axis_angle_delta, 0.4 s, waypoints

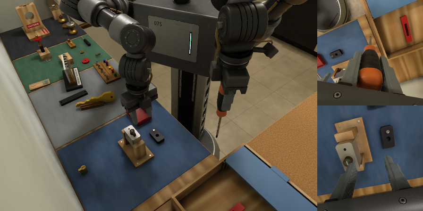R 474 44 1068, 0 0 -100, -89 45 0, 47. L 469 302 1251, 0 0 -100, 89 46 0, 29. Base. Camera 921 370 1689, -60 -35 -72, -46 89 -4

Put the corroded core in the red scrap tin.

right position: 4.2 -1.9 -3.0; rotation: -0.78 -0.56 0.27 0.1
left position: 0.1 0.0 0.0; rotation: 0.33 0.94 0.06 0.1; gripper: 0.0
base: 0.0 0.0 0.0
